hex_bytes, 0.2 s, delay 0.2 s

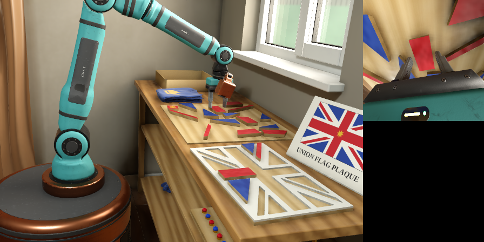R 182 414 1589, 0 100 0, 95 0 32, 59. Camera 1202, 2 30 95, 100 -5 0

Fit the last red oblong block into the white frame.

7FC7FB82680080080077C
